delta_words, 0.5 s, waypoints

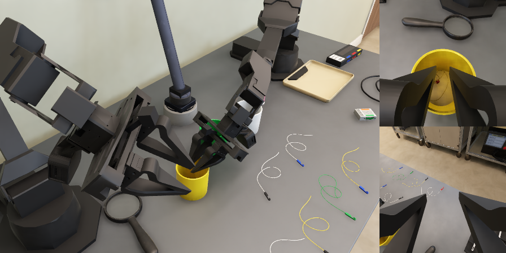R -6 313 291, 77 63 -7, -12 4 -99, 40. L 16 545 536, -60 70 -38, -55 -2 83, 16. Camera 1422, 1 63 78, 100 -1 0

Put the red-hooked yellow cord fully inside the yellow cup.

R right 1 up 1 tipaway 0 L right 29 up 61 away 11 open 14
